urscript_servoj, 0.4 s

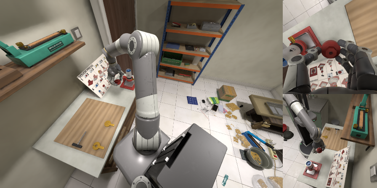R joints 46 36 37 92 -43 70 -111, 610 -191 1004, 0 0 -100, 1 100 0, 59, tips 0 -39 175, 30 32 177, 0 44 179, -30 31 177. Torso joints 765. Base. Camera -7 104 1627, 44 -43 -79, -71 -71 0
servoj([0.7978, 0.6233, 0.6416, 1.6133, -0.7511, 1.2295, -1.9342])
rq_move(156)
set_thumb([0.000, -0.039, 0.175])
set_index([0.030, 0.032, 0.177])
set_middle([0.000, 0.044, 0.179])
set_ring([-0.030, 0.031, 0.177])
set_torso([0.765])
set_base([0.000, 0.000, 0.0000])

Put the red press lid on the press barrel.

servoj([0.8561, 0.7471, 0.6399, 1.2854, -0.8762, 1.4799, -2.5977])
rq_move(181)
set_thumb([0.000, -0.025, 0.173])
set_index([0.030, 0.030, 0.176])
set_middle([0.000, 0.026, 0.176])
set_ring([-0.030, 0.030, 0.176])
set_base([0.000, 0.000, -0.0002])
